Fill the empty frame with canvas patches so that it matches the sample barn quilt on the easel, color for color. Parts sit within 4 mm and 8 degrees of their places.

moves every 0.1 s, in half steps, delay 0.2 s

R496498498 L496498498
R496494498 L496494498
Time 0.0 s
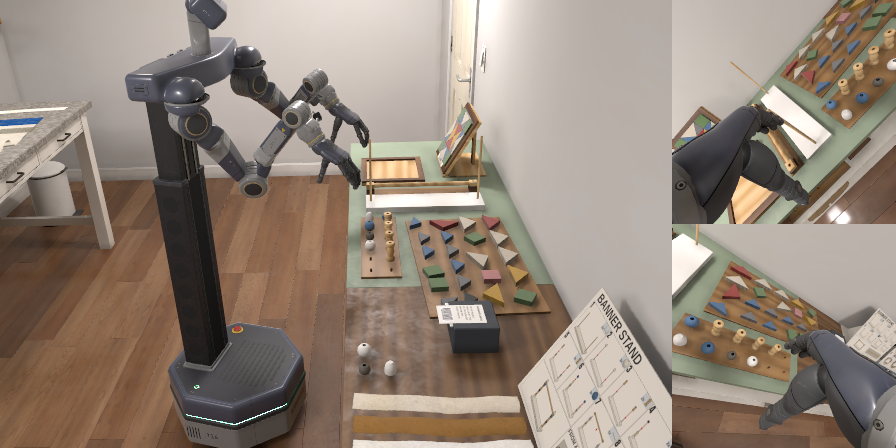C528 R495699692500600500596500471096t515488623i521606624m504606625r487607622l472604602e427707720 L504699776500600500404500529096t515512623i521394624m504394625r487393622l472396602e454694842

R498480499e500482500 L498480499e500482500
R498464499e498464499 L498464499e500464500
R496454498e502454501 L496452498e503454499
R496448498e508452502 L496448498e509452500
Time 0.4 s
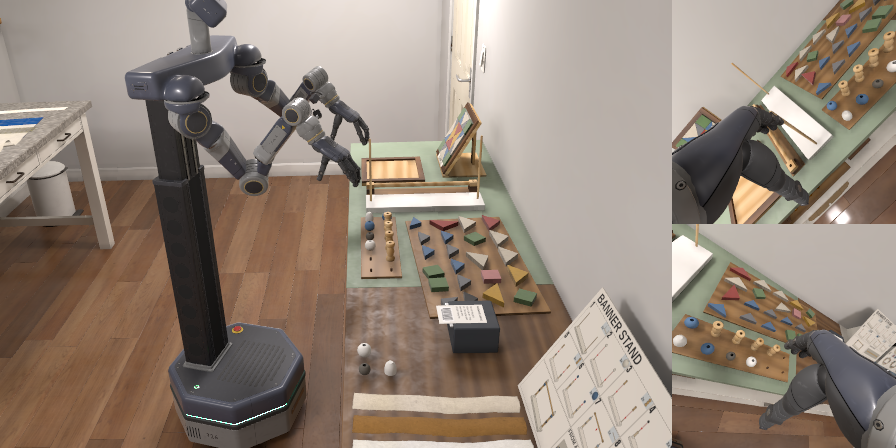C528 R495694692500600500596500471096t515488623i521606624m504606625r487607622l472604602e427702720 L504695776500600500404500529096t515512623i521394624m504394625r487393622l472396602e454689842

R498450499e506454501 L496450498e507454499
R498458499e500458500 L498458499e501458498
R496466498e495462497 L498464499e496462500
R496478498e490472497 L496476498e491472500
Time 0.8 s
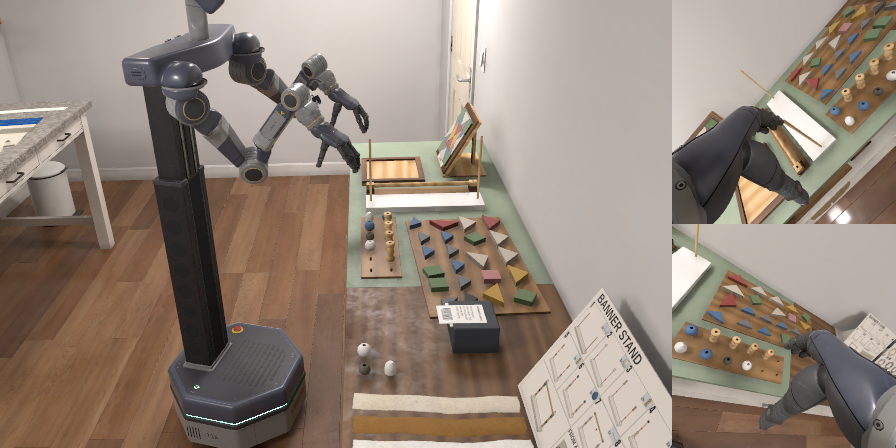C528 R495684692500600500596500471096t515488623i521606624m504606625r487607622l472604602e428692720 L504684776500600500404500529096t515512623i521394624m504394625r487393622l472396602e455679842

hold
R496498498
hold
hold
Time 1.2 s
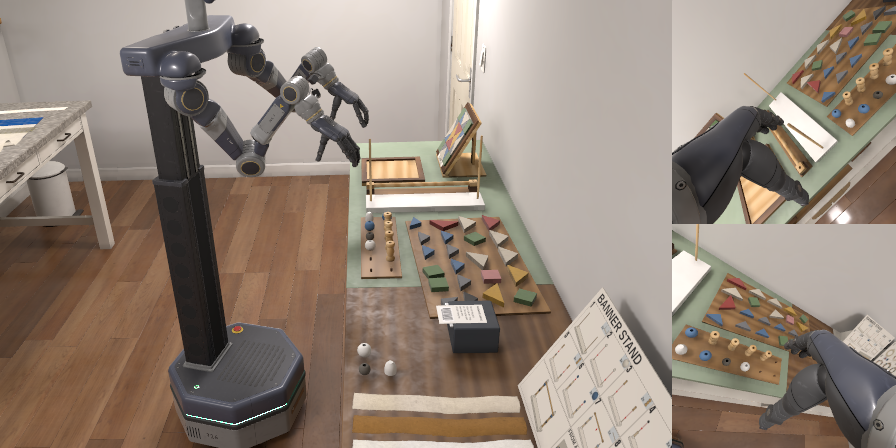C528 R495681692500600500596500471096t515488623i521606624m504606625r487607622l472604602e426689720 L504681776500600500404500529096t515512623i521394624m504394625r487393622l472396602e453676842

hold
hold
Li501500500r500505501
Lm501500500r500528499l501515506
Li502500500m502500500r501560478l505546502
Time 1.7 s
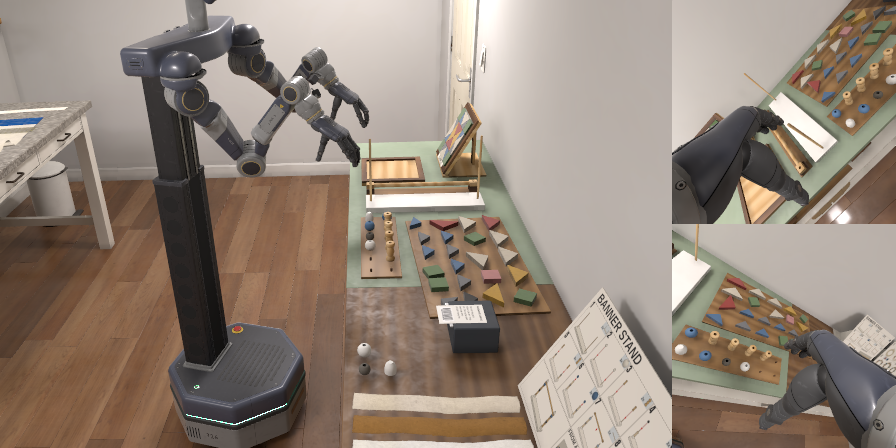C528 R495681692500600500596500471096t515488623i521606624m504606625r487607622l472604602e427689720 L504681776500600500404500529096t515512623i521394624m504394625r487393622l472396602e454676842

Lr502558452l507563477
Lr504533448l506546454
Lr502507467l503518458
Ll500500480
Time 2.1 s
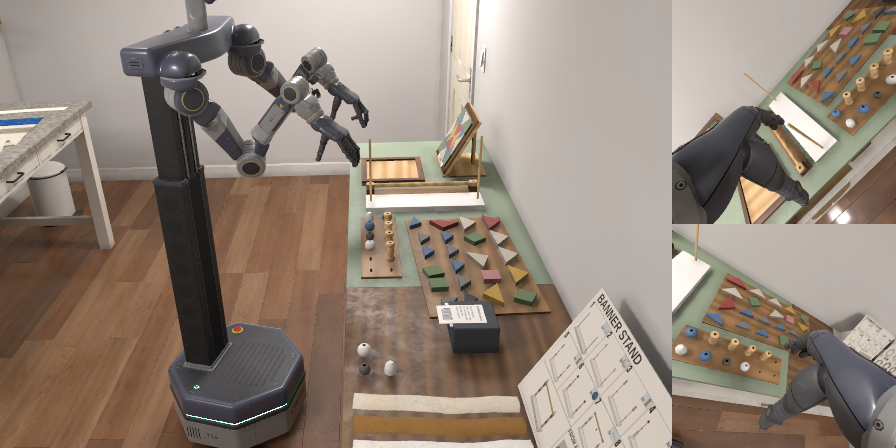C528 R495681692500600500596500471096t515488623i521606624m504606625r487607622l472604602e427689720 L504681776500600500404500529096t515512623i523395624m506394625r490458587l477455593e454676842

Lr500500498l501500497
R496488491 L507498508500496500500r500500499l501500498
R494464472 L530496529500486500500
R492438453501502498500 L555496551501476498500l500499497
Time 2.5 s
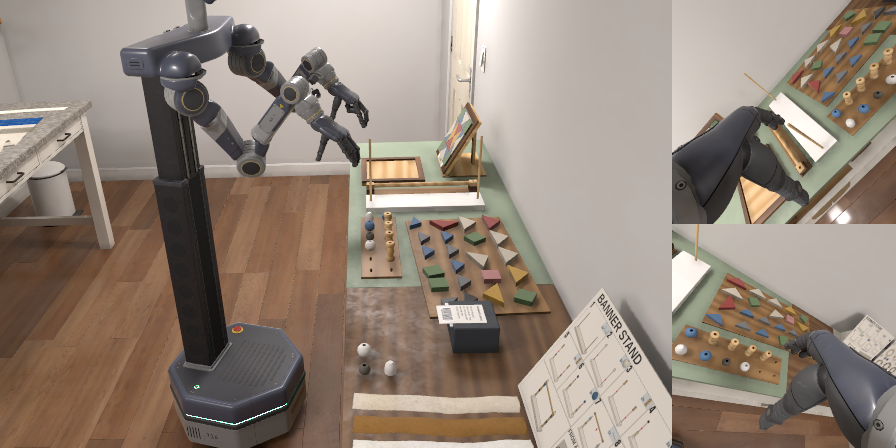C528 R495681692500600500596500471096t515488623i521606624m504606625r487607622l472604602e427688720 L504681776500600500404500529096t515512623i523394624m506394625r490460567l479462563e454676842

R493414436499504497500e581436492 L576496570501466498500
R492400424e592404504 L589494581500460500500
R489396420500504500500e589378514 L593494586500458500500
R487398419e579362511 L592494588501458498500
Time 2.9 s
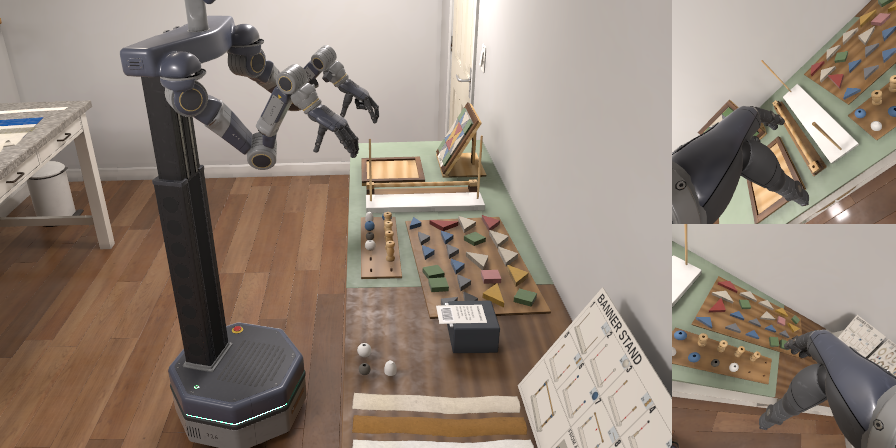C528 R494665681501600499595499469096t515488623i521606624m504606625r487607622l472604602e444674719 L519681789500600500400500508096t515512623i523394624m506394625r490460566l479461560e455673844

R487402415498502499500e565354500 L590492587501460498500
R487406410498504499500e549352492 L585492580501462498500
R487412403e535350475 L569494562502468496500
R485424393499504497500e522358462 L546494542501478498500e515488497
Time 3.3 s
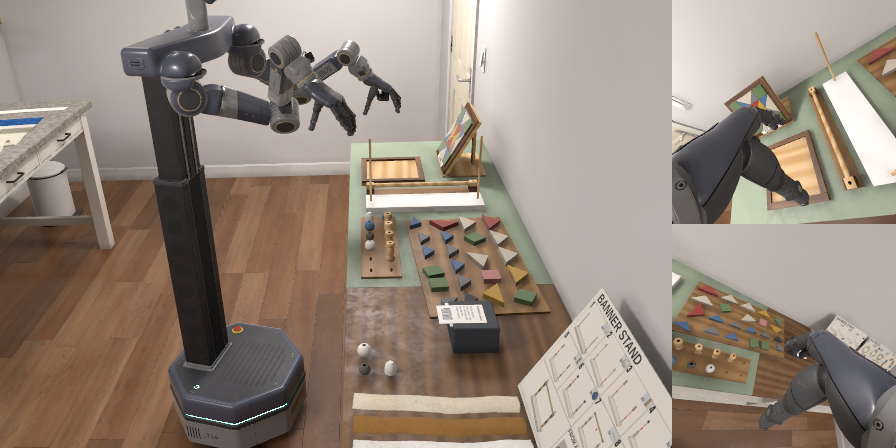C528 R492643662502600500594498467096t515488623i521606624m504606625r487607622l472604602e459642719 L540680809499600499403499477096t515512623i523394624m506394625r490460566l479461560e461666844

R485440384e509374446 L520494517501490498500e512488499
R483456379e508412419
R483470375496504498500e508450396
R485482380e504472401
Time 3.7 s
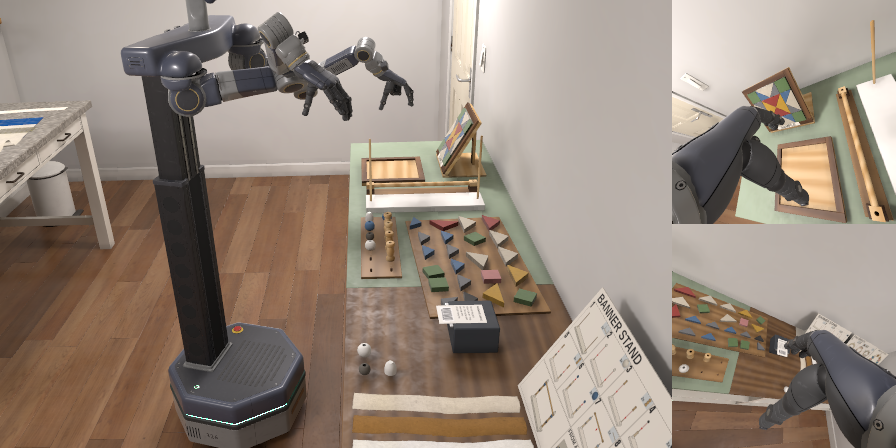C528 R490628639502600500594498465096t515488623i521606624m504606625r487607622l472604602e462614706 L549679816500600500407499464096t515512623i523394624m506394625r490460566l479461560e464664844

R489490402499504497500e498482416
R493494436e496490442 L497500501
R495496470
hold
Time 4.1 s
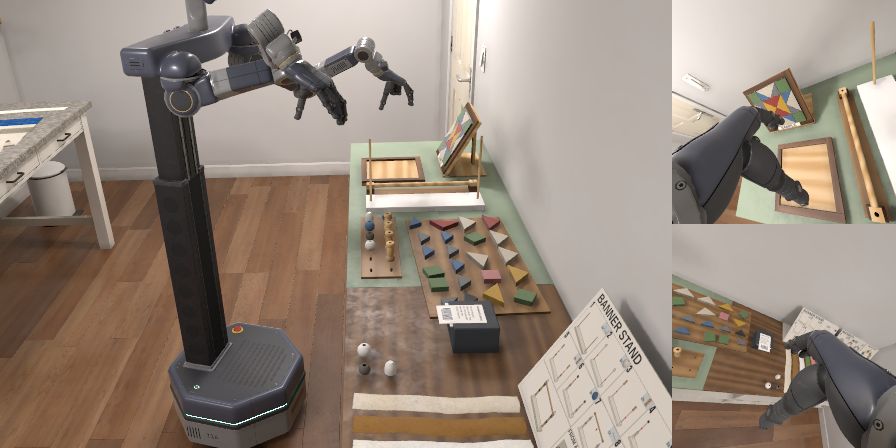C528 R487624615503600499593497463096t515488623i521606624m504606625r487607622l472604602e462609687 L549679816500600500407500464096t515512623i523394624m506394625r490460566l479461560e464664844

hold
hold
hold
L497498496
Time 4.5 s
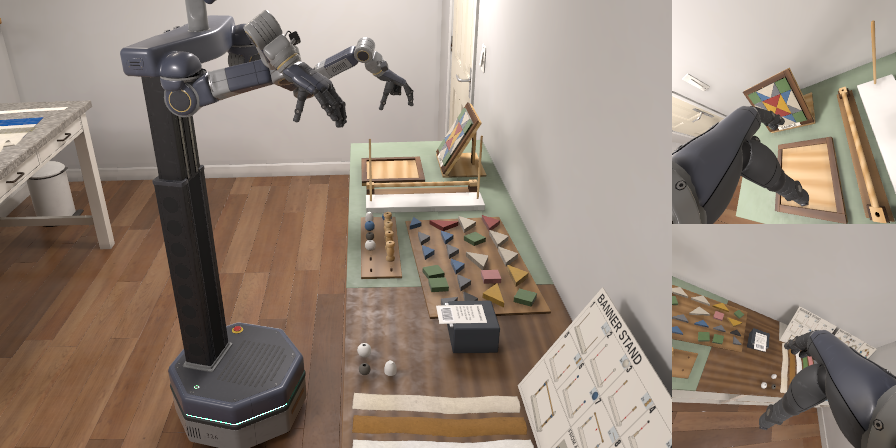C528 R487624613503600499593497463096t515488623i521606624m504606625r487607622l472604602e462609687 L549679816500600500407500464096t515512623i523394624m506394625r490460566l479461560e464664844

R495500497 L496496495
R495500497
hold
L496498498
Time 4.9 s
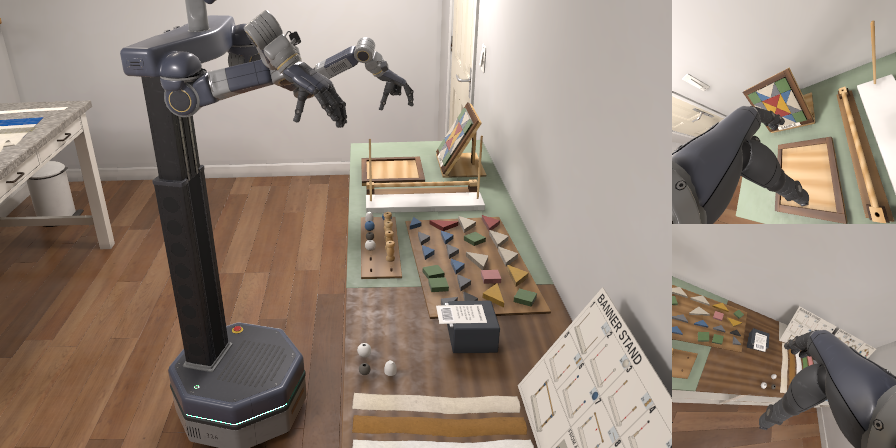C528 R486624613503600499593497462096t515488623i521606624m504606625r487607622l472604602e462609686 L549679816500600500407500464096t515512623i523394624m506394625r490460566l479461560e464664844

L496498498
hold
B505496494
B515488482
B525478468
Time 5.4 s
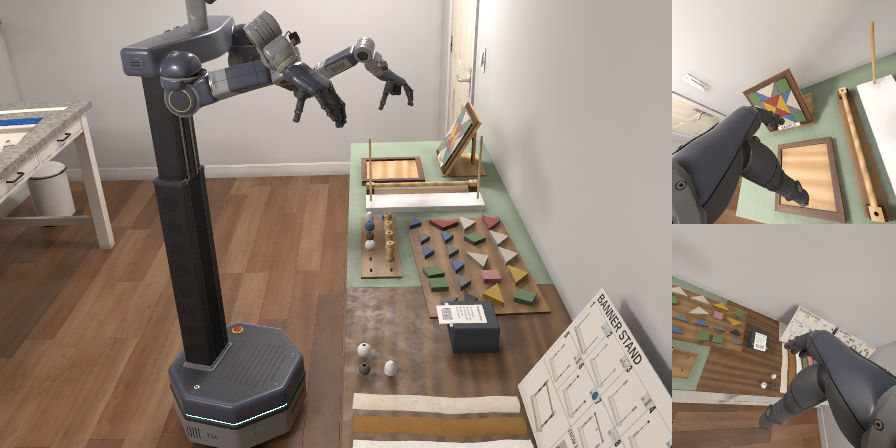C528 R486624612503600498592496462096t515488623i521606624m504606625r487607622l472604602e462609685 L549679815500600500406500465096t515512623i523394624m506394625r490460566l479461560e465664842

B534470457
B539465450
B540463448
B537466452
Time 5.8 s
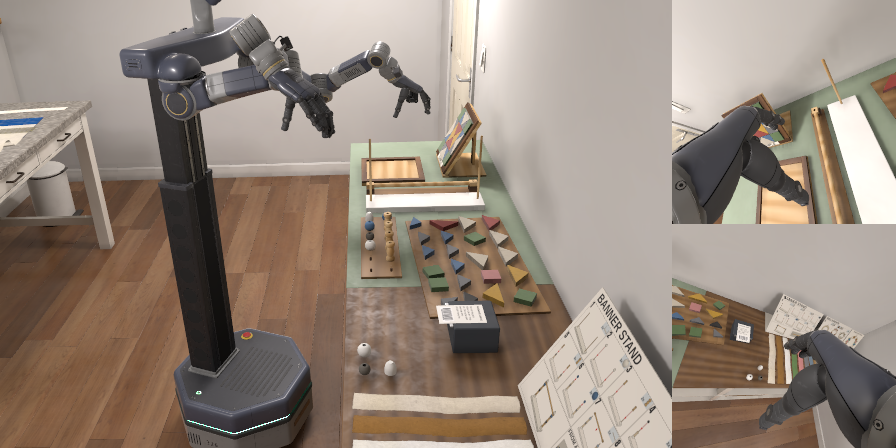C528 R478624584503600498587497451096t515488623i521606624m504606625r487607622l472604602e462609659 L566679777500600500403500477096t515512623i523394624m506394625r490460566l479461560e486663815

B531472460
B522481472
B511491486
R498492517 B506497493
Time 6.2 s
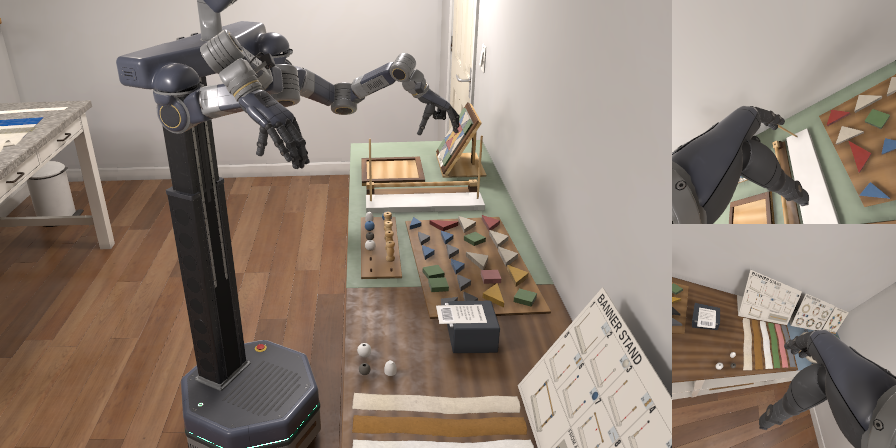C528 R465625555503600499580497440096t515488623i521606624m504606625r487607622l472604602e460609635 L577679736500600501401500489096t515512623i523394624m506394625r490460566l479461560e502664787

B511495488
B522490477
B532485467
B539481459
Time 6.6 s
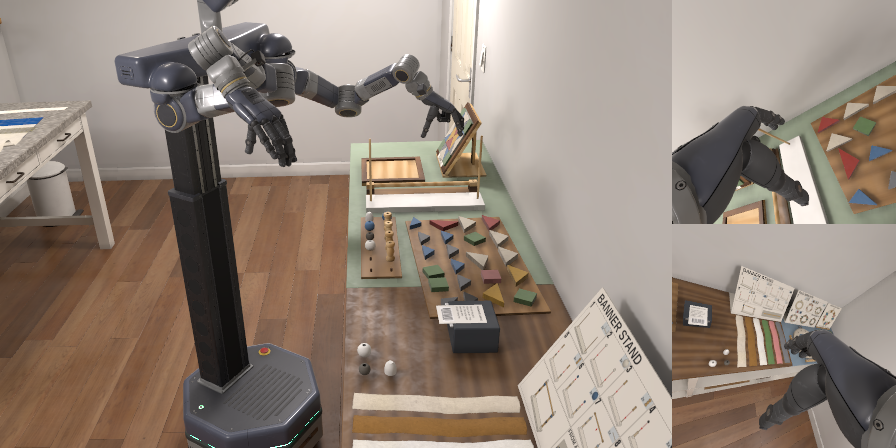C528 R461622553503600497577496437096t515488623i521606624m504606625r487607622l472604602e460609627 L580678729500600499400500493096t515512623i523394624m506394625r490460566l479461560e509664777

B543479455
B543479456
B539481459
B533484465
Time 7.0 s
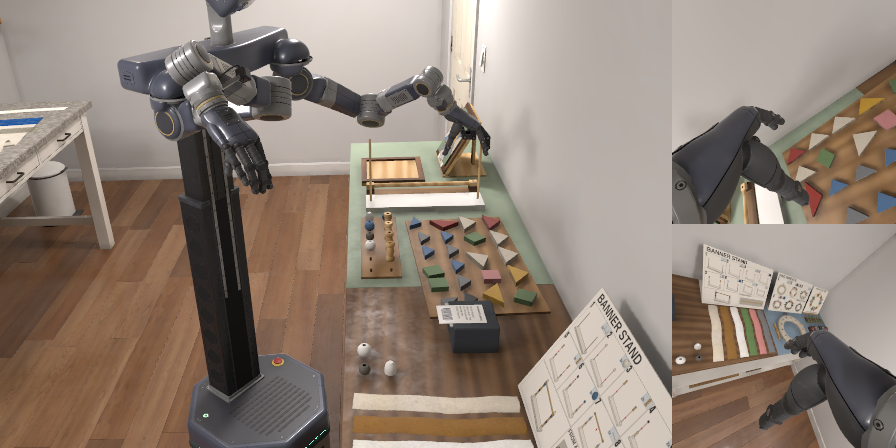C528 R451625523502600498568497427096t515488623i521606624m504606625r487607622l472604602e458609602 L592679682500600501400500507096t515512623i523394624m506394625r490460566l479461560e527664744

B525489473
B515493484
hold
hold
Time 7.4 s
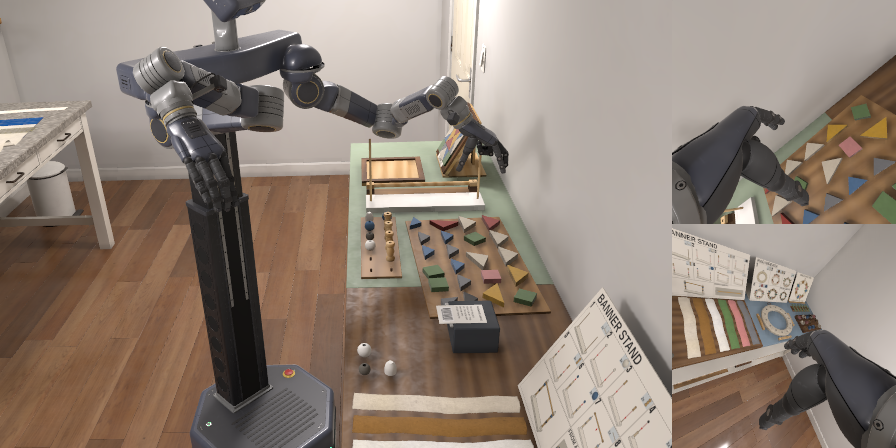C528 R440624511502600498562497422096t515488623i521606624m504606625r487607622l472604602e456609588 L595679657500600500401500515096t515512623i523394624m506394625r490460566l479461560e535664724

hold
hold
hold
hold
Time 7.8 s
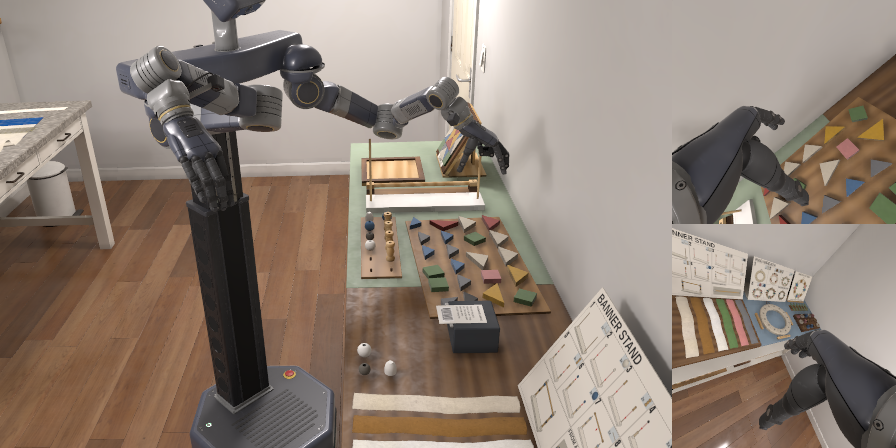C528 R440623512502600497562496422096t515488623i521606624m504606625r487607622l472604602e455609588 L595679658500600500401500515096t515512623i523394624m506394625r490460566l479461560e535664723

hold
hold
hold
hold
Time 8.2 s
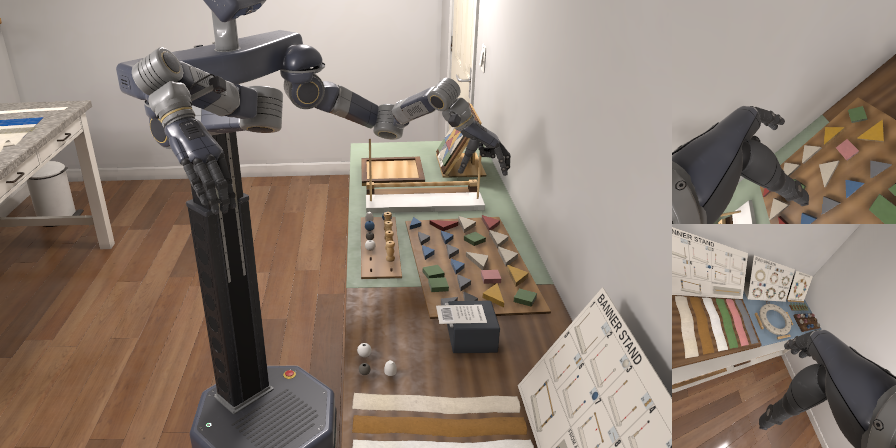C528 R441624511502600498562497422096t515488623i521606624m504606625r487607622l472604602e455609588 L595679657500600500401500515096t515512623i523394624m506394625r490460566l479461560e535664723

L518524509500498500500t500495501i500509501m500506500
L539554516500496500500t500488501i500515501m500512500
L556578522500494500500t500488501i501514500m500512500
L567592527498490499500t500487500i501511500m500512500e489520495
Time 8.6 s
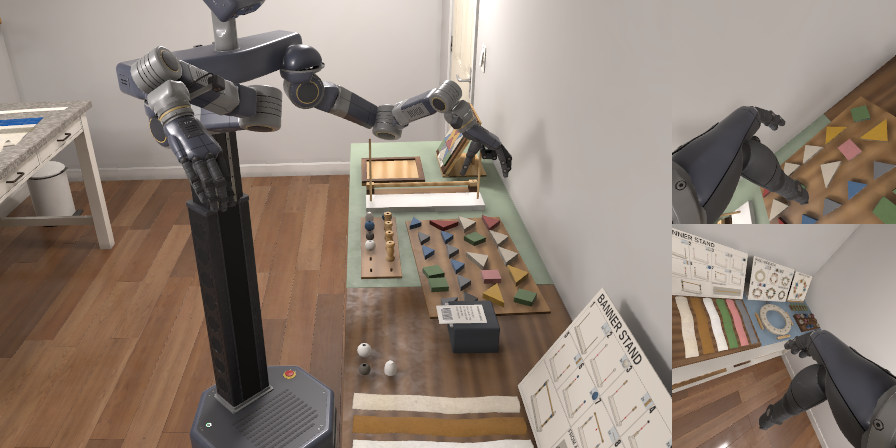C528 R440624511502600497562496422096t515488623i521606624m504606625r487607622l472604602e456609588 L599685659500600500401500513090t515507624i523404626m506400625r490460566l479461560e534666723

R497500501 L571598532499490497500t500488500i500511500m500512500e494516490
L569600533499492497500t500488500i500506500m500512500e498514481
L554606526501492498500t500495500i500505500m500505500e498516474
L538614517501490498500t500496500m500504500e494520468
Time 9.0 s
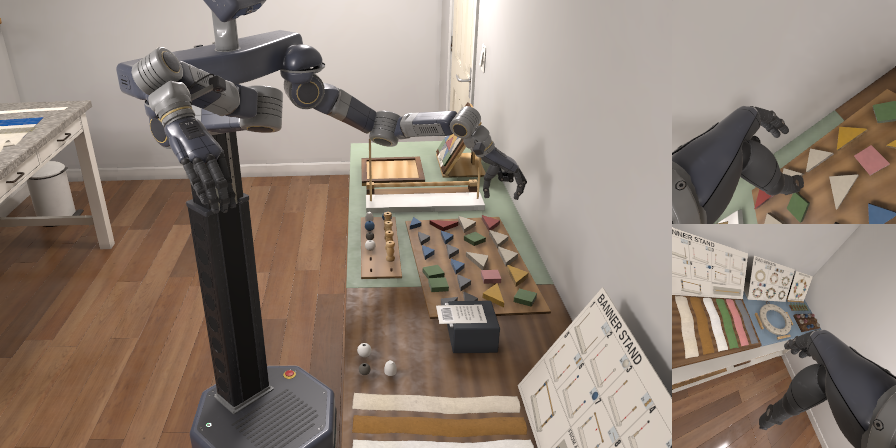C528 R441624511502600497562497422096t515488623i521606624m504606625r487607622l472604602e455609588 L615707665499600500400499507059t515491624i524418625m506416625r490460566l479461560e532670721

L519622507499490497500t500493500i500505500m500503500r500500499e490524466
L505622503499490497500t500498500i500501500m500502500r499500500e489524465
L499602502t500493499i500504499m500504499r500500499l500500499e493520465
L497574501499496497500t500502500i500498500m501500500r500500501l501500500e497512471
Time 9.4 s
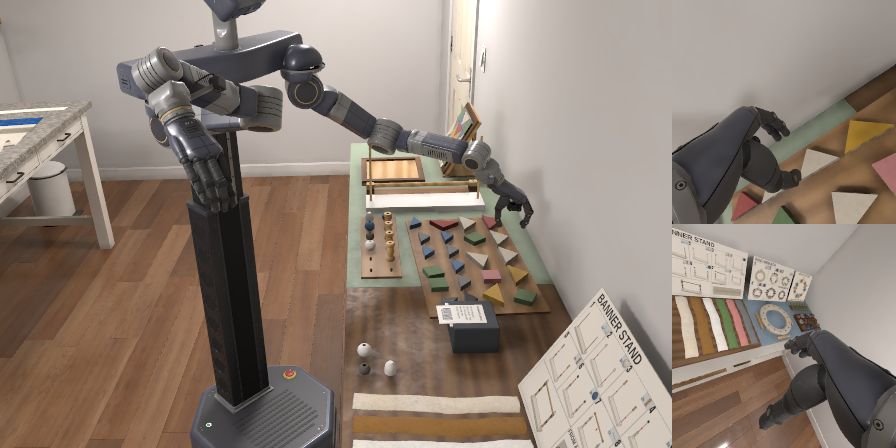C528 R441624511502600497562497422096t515488623i521606624m504606625r487607622l472604602e456609588 L621733668499600500400499500049t515485624i524421625m506420625r490460566l479461559e531674714

L496538500l500500501
Ll500500501
Lt500502500m500499500
hold
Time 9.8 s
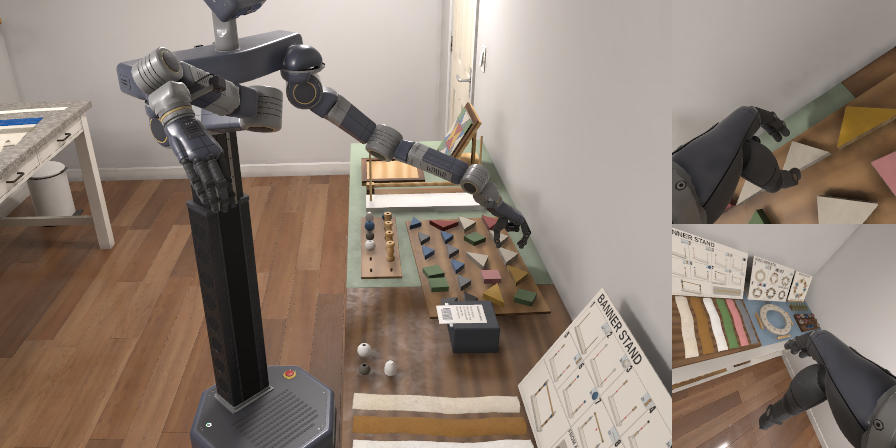C528 R441624511502600497562497422096t515488623i521606624m504606625r487607622l472604602e456609588 L621744667500600500400500498051t515486624i524420625m507420625r490460566l479461560e530676711

L498500499
L499514497
L500528496
L499528497
L498520499
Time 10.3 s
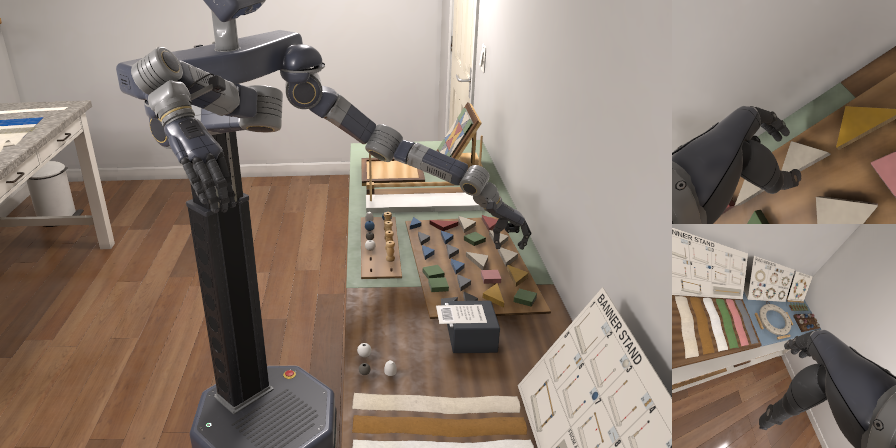C528 R440624511502600497562497422096t515488623i521606624m504606625r487607622l472604602e455609588 L622746667500600500400500498052t515487624i524420625m507420625r490460566l479461560e530676708

L497512501
L496506500
hold
hold
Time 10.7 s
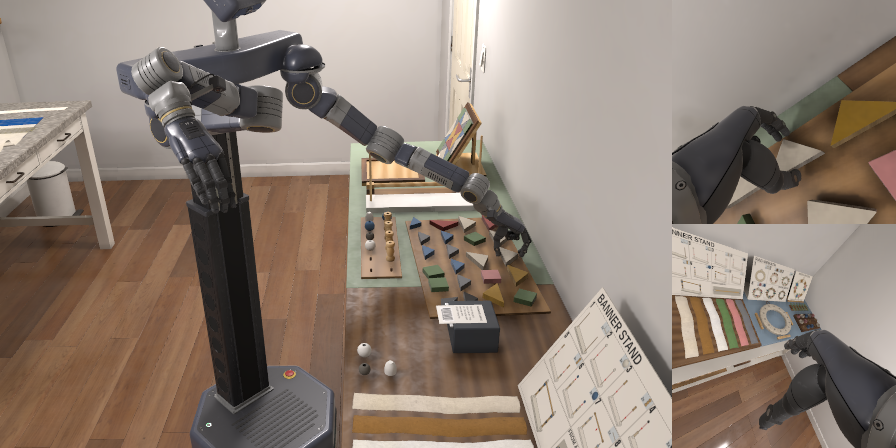C528 R441624511502600497562497422096t515488623i521606624m504606625r487607622l472604602e456609588 L622751667500600500400500498052t515487624i524420625m507420625r490460566l479461560e530676706

L497498501
hold
Lt500495500i500504500m500504500
Li500505500m500505500
Lt500495500i500505500m500505500
Lt500496500i500505500m500505500
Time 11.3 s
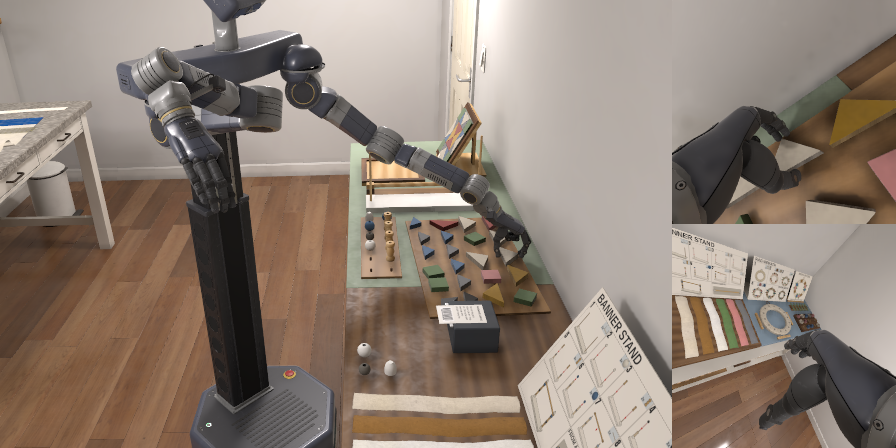C528 R441624511502600497562497422096t515488623i521606624m504606625r487607622l472604602e455609588 L622751667500600500400500498048t515485624i524422625m507422625r490460566l479461560e530676706

Lt500496500i500505500m500505500
Lt500501500i500505500m500502500
Lt500497500i500501500r500500499l500500499
Lt500492499i499502499m500503499r500500498l500500498
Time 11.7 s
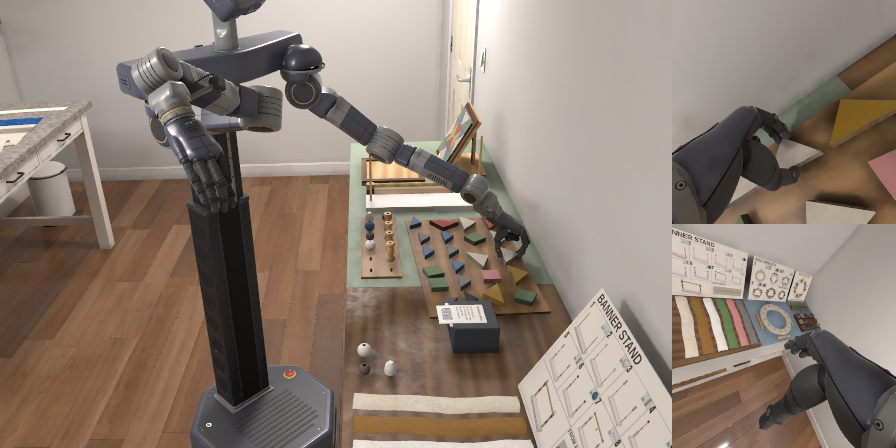C528 R441624511502600497562497422096t515488623i521606624m504606625r487607622l472604602e456609588 L622751667500600500400500498040t515482625i524427626m507426626r490460566l479461560e530676706

Lt501488498i499502499m500504499r500500497l501500497
Lt501492499m500503499r500500497
Lt501491499i500505500m500505499r500500497l501499497
Lr500500497
Lr500500497l500500498
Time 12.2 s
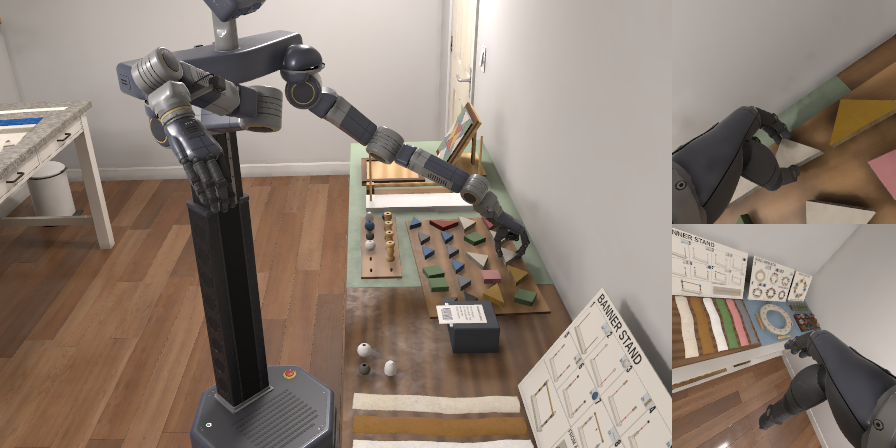C528 R441624511502600497562497422096t515488623i521606624m504606625r487607622l472604602e455609588 L622751667500600500400500498039t515480624i524427625m506426625r490460563l479461557e530676706

Li499505499r500500497l500500498
Ll500500498
L497494501t500490498r500499497l500499498
L497478501m500505498l500499498
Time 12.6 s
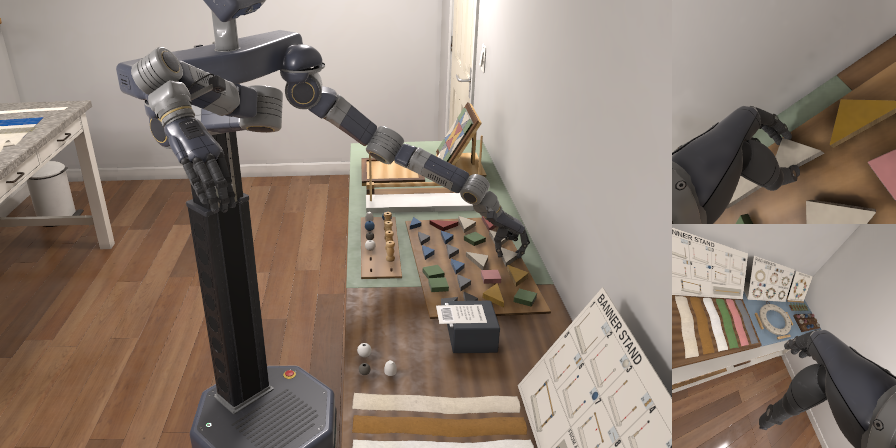C528 R441624511502600497562497422096t515488623i521606624m504606625r487607622l472604602e455609588 L622751667500600500400500498038t515481625i524428626m506427626r490460560l479460554e530676706

L497460501500502500500t500489498l500499498
L497450501500518500500r499499499
L496444503503534499500t501489498m500506499l500499499
L494436504501544498500
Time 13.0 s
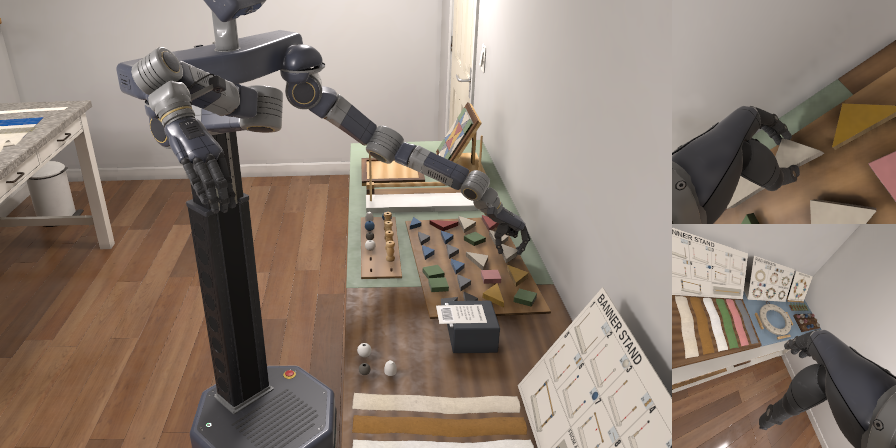C528 R441624511502600497562497422096t515488623i521606624m504606625r487607622l472604602e455609588 L622746667500600500400500500038t515480624i524428626m506427625r490459557l478459552e530676710

L492432503500548500500i499505499r500499499e503482542
L486432506499550502500t501488498
L477434511499550502500r500499499
L467440517499550502500m500506498
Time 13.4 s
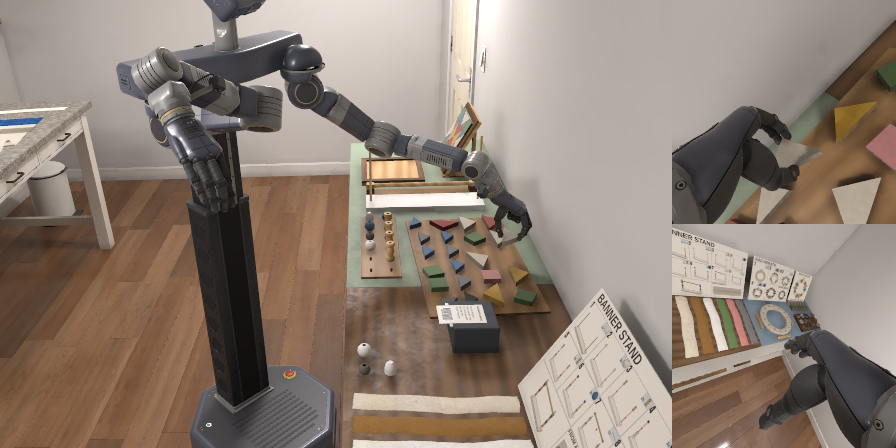C528 R440624511502600497562497422096t515488623i521606624m504606625r487607622l472604602e455609588 L621732667501600501406500534038t515480624i524428625m506427626r490458556l478458551e530674720

L458446521500552500500
L452452523500552500500
L450454524499550502500
L449456525499550502500e495486531
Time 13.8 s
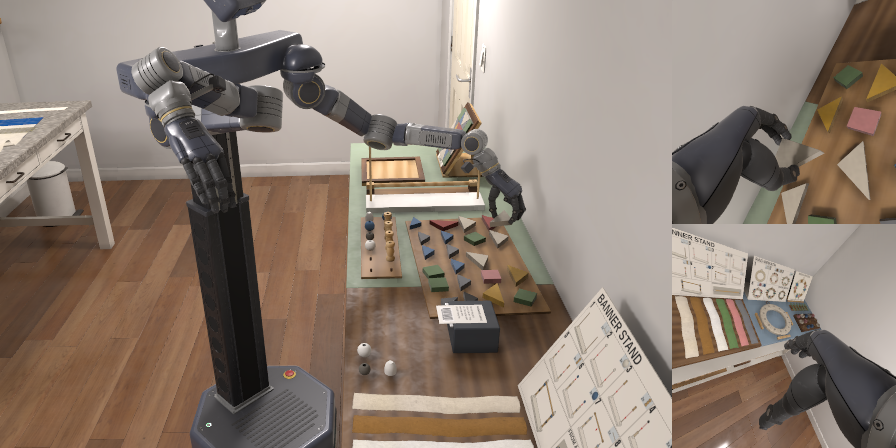C528 R441624511502600497562497422096t515488623i521606624m504606625r487607622l472604602e455609588 L614720671501600501426500567038t515480624i524428625m506427625r490457556l478458551e527673729

L448460527499550502500
L448460527501550503500
L446460526501552503500
L445462528499552502500
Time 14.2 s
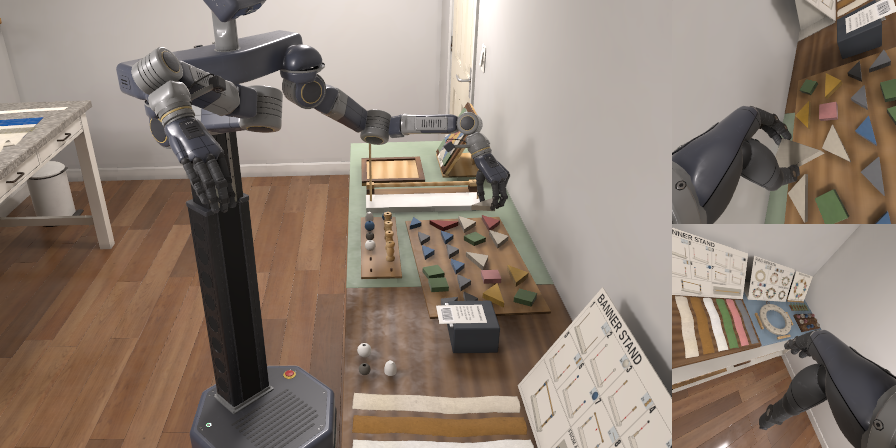C528 R441624511502600497562497422096t515488623i521606624m504606625r487607622l472604602e455609588 L603711677501600501457500590038t515480624i524428625m506427625r490457556l478458551e525670736

L445462528499550502500
L445462528501550503500e506476514
L449464525501548503500e509472514
L457470523501540503500
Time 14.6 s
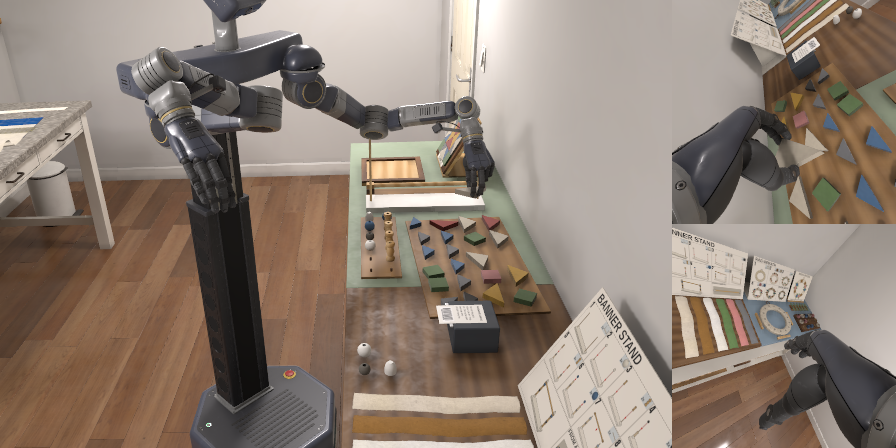C528 R441624511502600497562497422096t515488623i521606624m504606625r487607622l472604602e455609588 L591702683501600500495500600038t515480624i524428625m506427625r490457556l478458551e524667740

L467478517501530503500
L480486508501516503500
hold
hold
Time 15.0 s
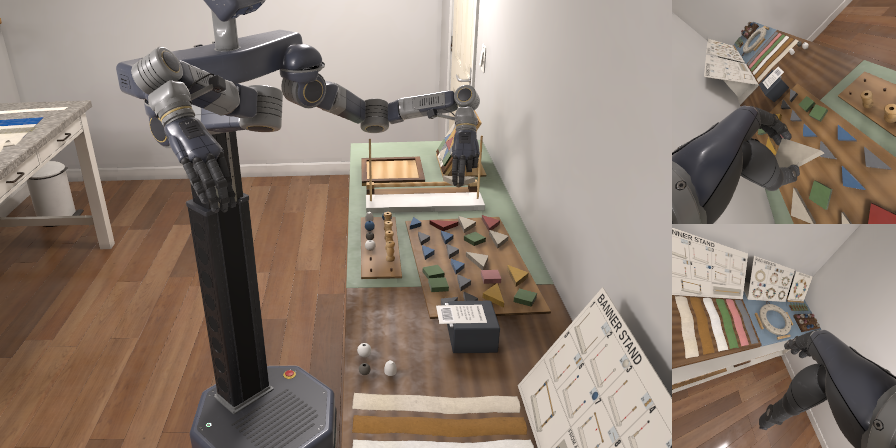C528 R441624511502600497562497422096t515488623i521606624m504606625r487607622l472604602e456609588 L583697688501600500522500597038t515480624i524428625m506427625r490457556l478458551e525664742

L497500501500500500500
hold
hold
hold
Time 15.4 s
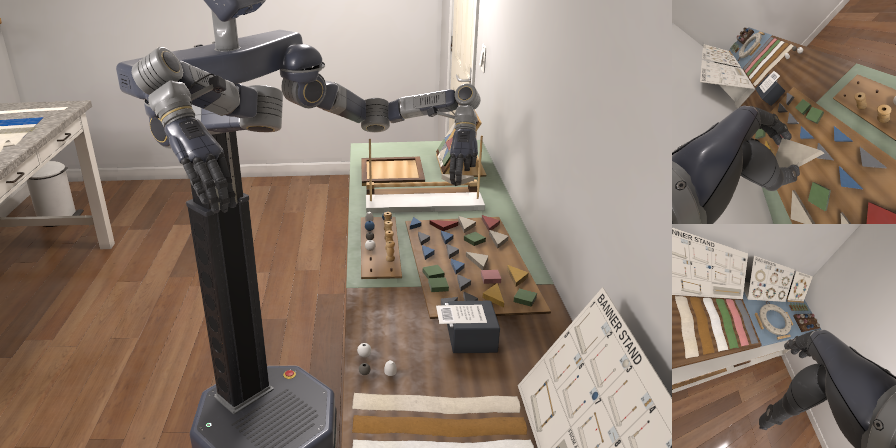C528 R441624511502600497562497422096t515488623i521606624m504606625r487607622l472604602e456609588 L583697688500600500523500597038t515480624i524428625m506427625r490457556l478458551e525664742

B497503500
B493508500
B487514499
L498498508 B482519499
B477524499
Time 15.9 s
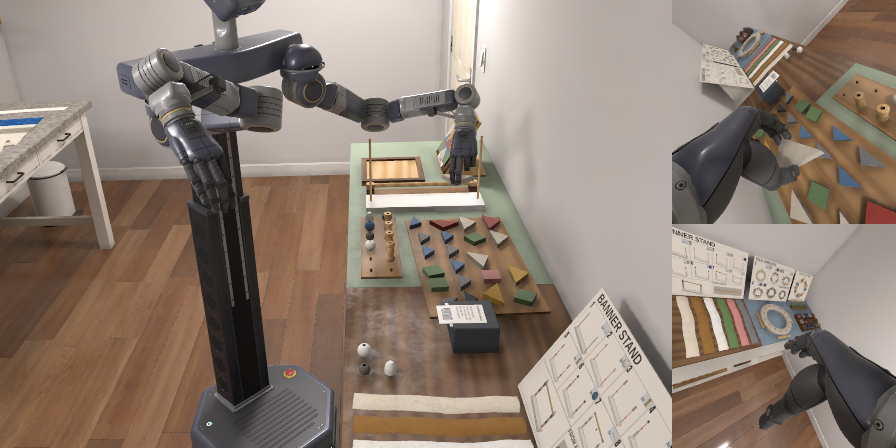C528 R441625513502600498562497422096t515488623i521606624m504606625r487607622l472604602e456609592 L583696690500600501523499597038t515480624i524428625m506427625r490457556l478458551e525664746

B472529500
B468534499
B464538499
B461541499
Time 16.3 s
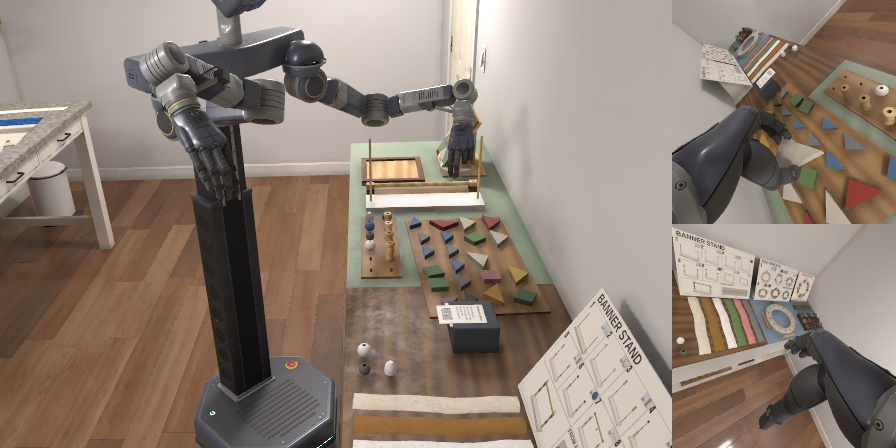C528 R441624530502600497562497421096t515488623i521606624m504606625r487607622l472604602e456609610 L584696706500600501523499597038t515480624i524428625m506427625r490457556l478458551e526664763

B458544499
B456547498
B454549498
B453550498
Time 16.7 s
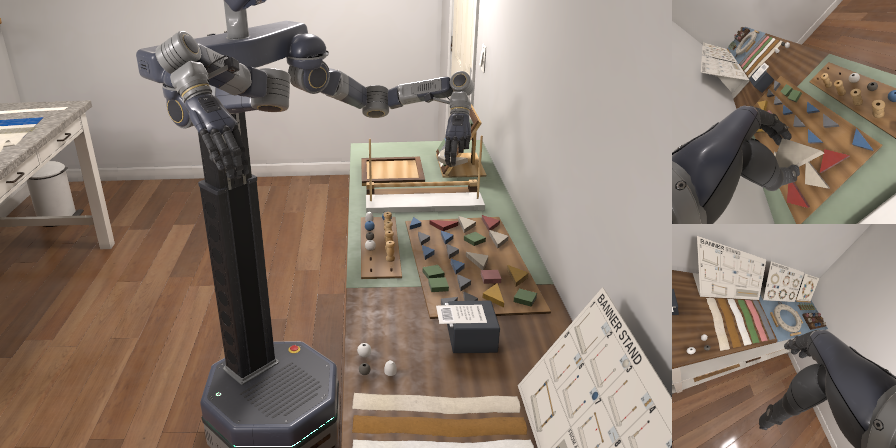C528 R442624556502600497561497421096t515488623i521606624m504606625r487607622l472604602e458609636 L586696731500600500524499597038t515480624i524428625m506427625r490457556l478458551e528664790

B453550499
B453550499
B453550498
B454548498
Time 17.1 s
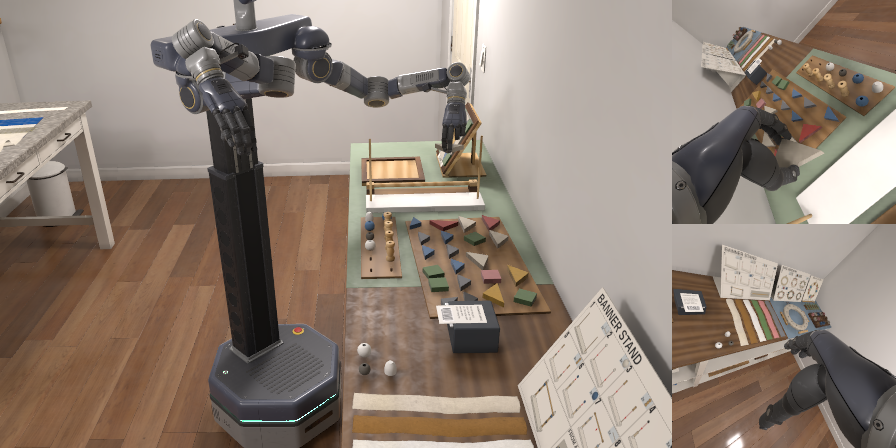C528 R443624587502600497561496421096t515488623i521606624m504606625r487607622l472604602e459609667 L588697762500600500524500597038t515480624i524428625m506427625r490457556l478458551e531664820

B456546499
B459544499
B462541499
B465537499
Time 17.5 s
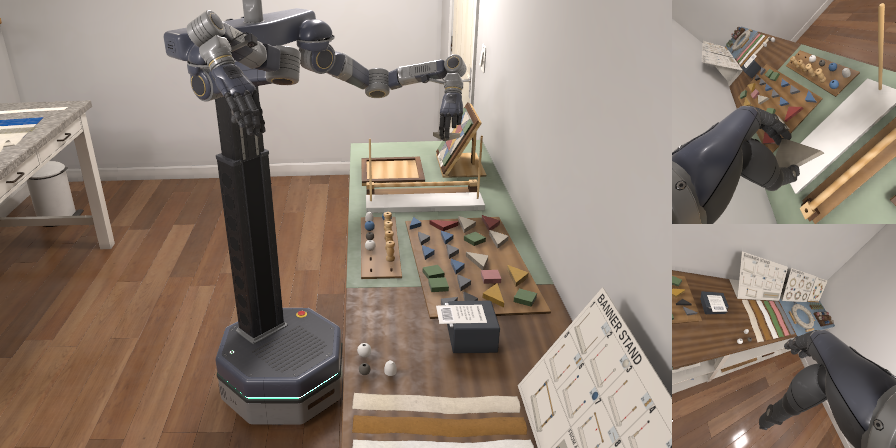C528 R444624617502600497561496421096t515488623i521606624m504606625r487607622l472604602e461609695 L590696790500600500525500597038t515480624i524428625m506427625r490457556l478458551e533664848

B469533499
B473528499
B477523499
B483518499
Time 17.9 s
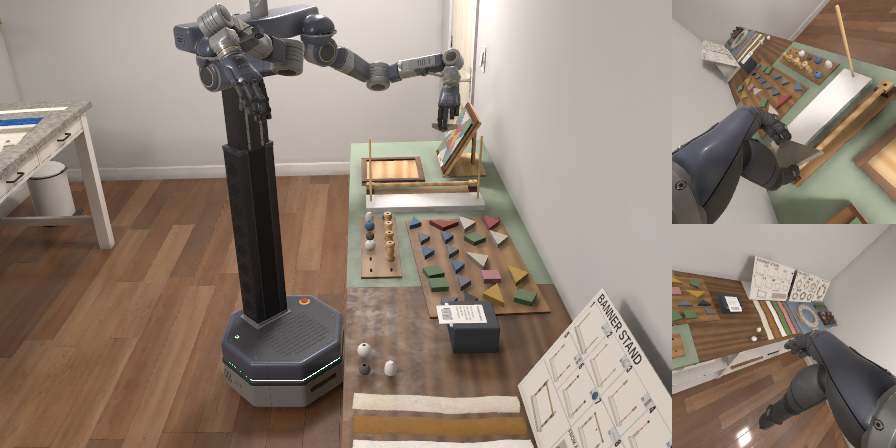C528 R446624638502600497560496420096t515488623i521606624m504606625r487607622l472604602e462609716 L592697812500600500525500597038t515480624i524428625m506427625r490457556l478458551e535664868

B488513500
B493507500
hold
hold
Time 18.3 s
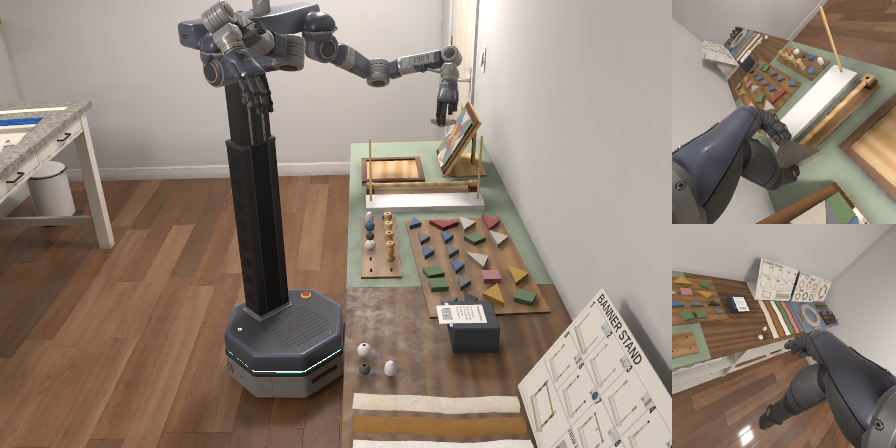C528 R446624648502600497560496420096t515488623i521606624m504606625r487607622l472604602e462609723 L592696821500600500525500597038t515480624i524428625m506427625r490457556l478458551e535664876

hold
hold
hold
hold
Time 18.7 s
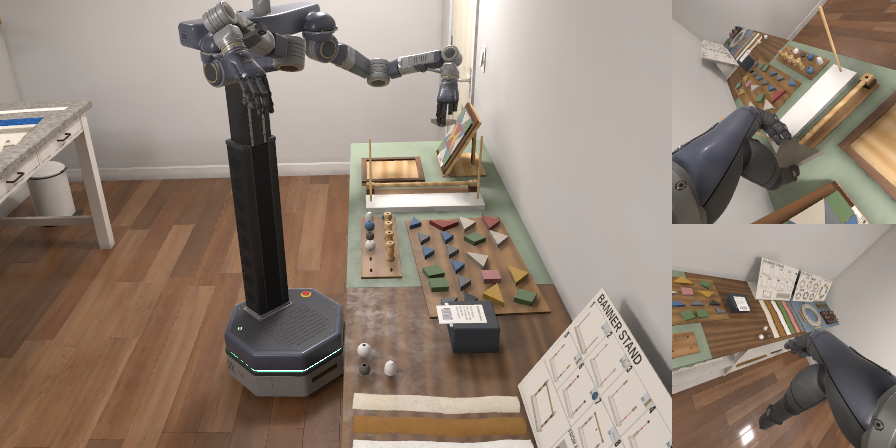C528 R446625647502600498560497420096t515488623i521606624m504606625r487607622l472604602e462609724 L592696821500600501525499597038t515480624i524428625m506427625r490457556l478458551e535664876

hold
hold
hold
hold
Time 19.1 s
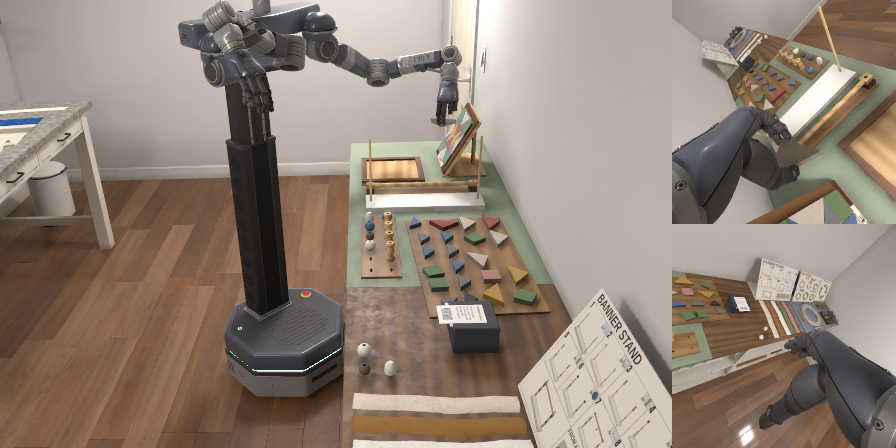C528 R446624649502600497560496420096t515488623i521606624m504606625r487607622l472604602e462609724 L592697822500600500525500597038t515480624i524428625m506427625r490457556l478458551e535664877

L486512509500512500500
R496498503 L477526519500526500500
L468538528500538500500
L461548532500544500500
